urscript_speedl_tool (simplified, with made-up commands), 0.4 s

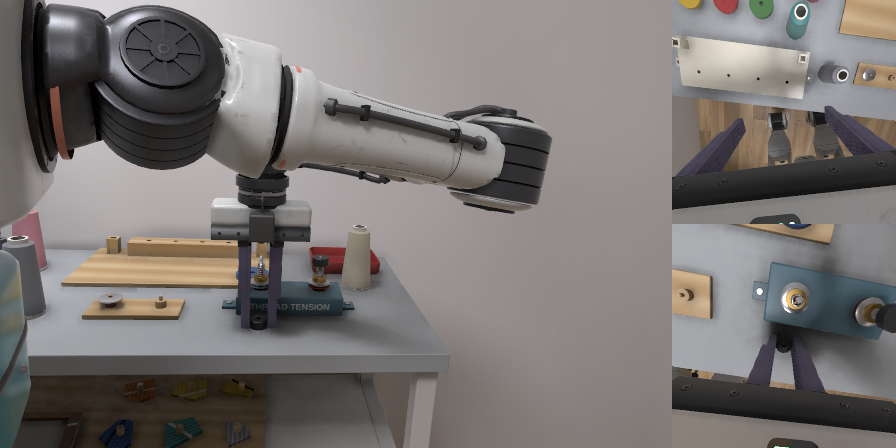R -90 302 648, 0 100 0, 99 0 15, 25. L -520 109 557, 0 100 0, 93 0 38, 128. Base. Camera 316, 2 24 97, 100 -6 0

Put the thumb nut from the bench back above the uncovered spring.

right: speedl(in_tool([0.000, 0.001, -0.104, 0.00, 0.00, -0.07]), a=5)
right: rq_move(230)
left: speedl(in_tool([0.000, 0.000, 0.000, 0.00, 0.00, 0.00]), a=5)
left: rq_move(0)
set_base([0.000, 0.000, 0.000])
